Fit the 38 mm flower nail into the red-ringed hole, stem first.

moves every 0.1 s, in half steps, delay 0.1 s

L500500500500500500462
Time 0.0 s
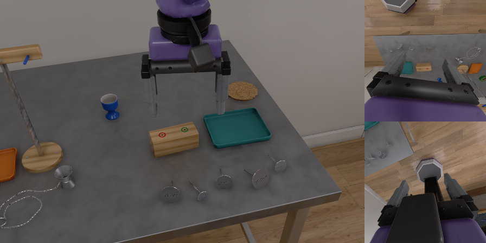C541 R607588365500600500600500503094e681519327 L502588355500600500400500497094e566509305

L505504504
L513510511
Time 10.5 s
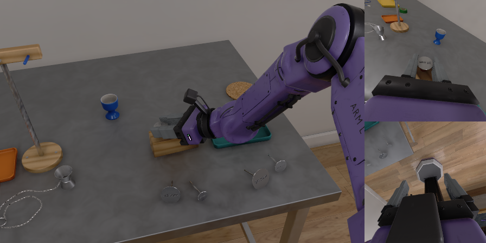C541 R607588365500600500600500503094e681519327 L483645410416538539541500591037e554557345

L500514500
hold
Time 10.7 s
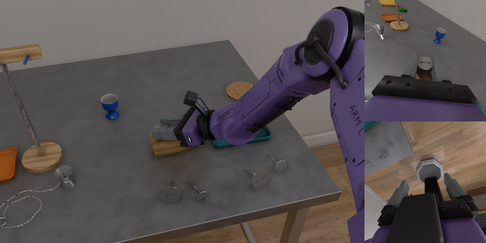C541 R607588365500600500600500503094e681519327 L483646410416538539541500591037e554558346

hold
L500500500
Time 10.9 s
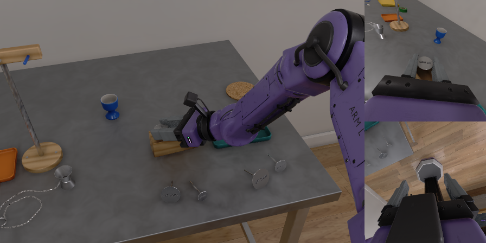C541 R607588365500600500600500503094e681519327 L483646410416537539541500591037e554558346

hold
hold
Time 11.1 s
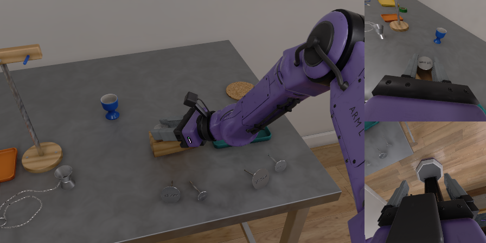C541 R607588365500600500600500503094e681519327 L483646410416537539542500591037e554558346

hold
hold
hold
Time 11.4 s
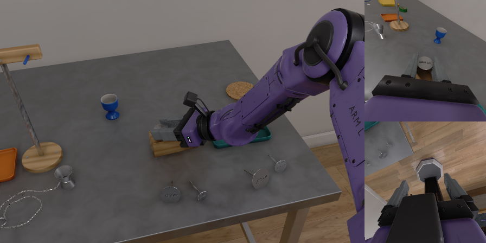C541 R607588365500600500600500503094e681519327 L483646410416538539541500591037e554558346

L502500499500500500527
hold
hold
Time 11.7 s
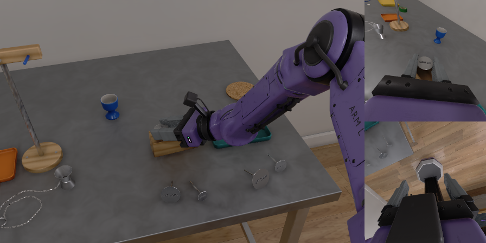C541 R607588365500600500600500503094e681519327 L483646410416538539541500591045e554558346

hold
L500496500
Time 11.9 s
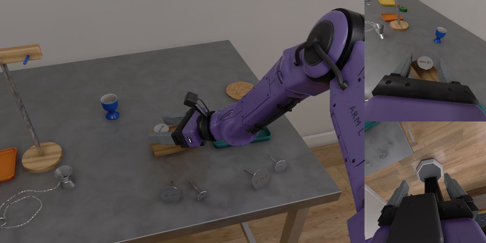C541 R607588365500600500600500503094e681519327 L483646410416538539541500591064e554558346

L504492498
L509482495
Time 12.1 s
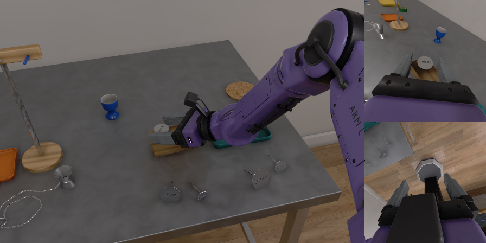C541 R607588365500600500600500503094e681519327 L483646410416538539541500591064e554558346

L516466492
L527450486
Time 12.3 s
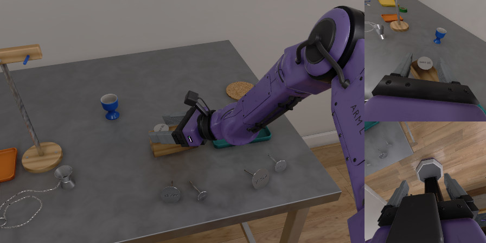C541 R607588365500600500600500503094e681519327 L483645410416538539542500591064e555557345

L538432482
L547422477e526422468
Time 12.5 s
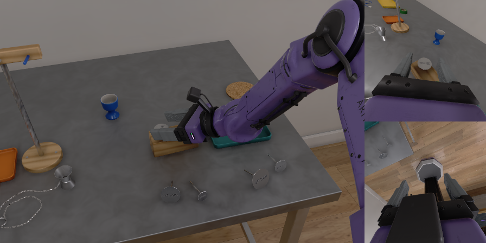C541 R607588365500600500600500503094e681519327 L485641409416538539542500591064e557553344

L549420476e510418463
L545428478e504426464
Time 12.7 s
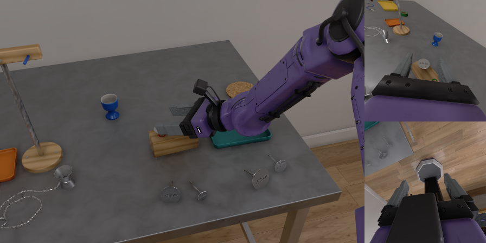C541 R607588365500600500600500503094e680519327 L489635407416538539542499591064e560547342

L535446484e505446470
L524466490
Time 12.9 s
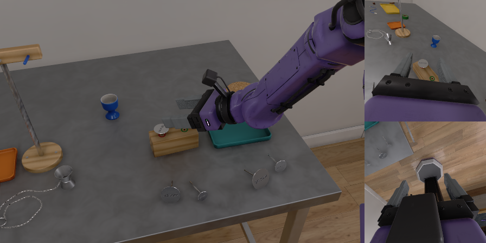C541 R607588365500600500600500503094e680519327 L493628405416538539542499591064e560540339

L512484493
hold
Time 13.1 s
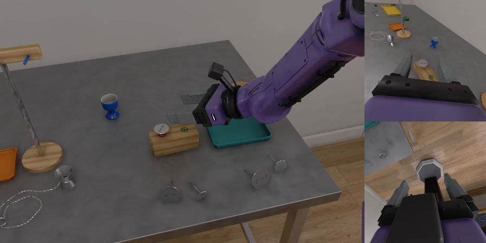C541 R607588365500600500600500503094e680519327 L496624404416538539542499591064e561536336

hold
hold
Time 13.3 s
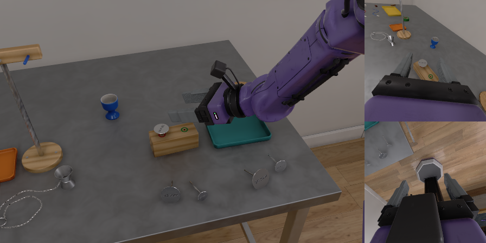C541 R607588365500600500600500503094e680519327 L496624404416538539542499591064e561536336

hold
hold
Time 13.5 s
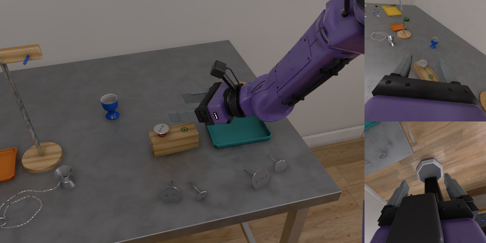C541 R607588365500600500600500503094e680519327 L496624404416538539542500591064e561536336

hold
hold
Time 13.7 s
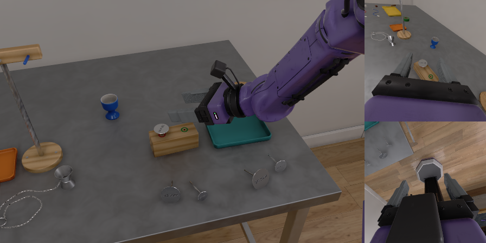C541 R607588365500600500600500503094e680519327 L496624404416538539542500591064e561536336

hold
hold
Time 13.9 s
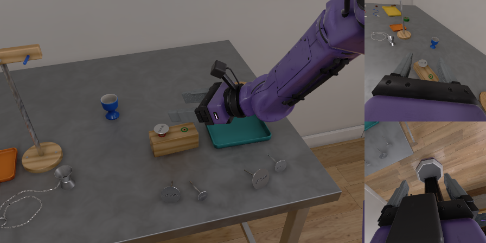C541 R607588365500600500600500503094e681519327 L496624404416538539542500591064e561536336

hold
hold
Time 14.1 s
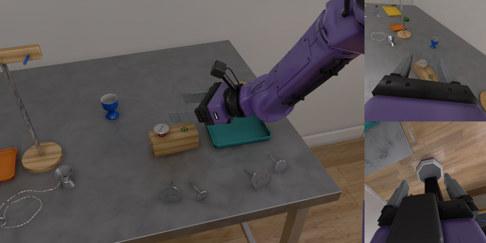C541 R607588365500600500600500503094e681519327 L496624404416538539542500591064e561536336

done
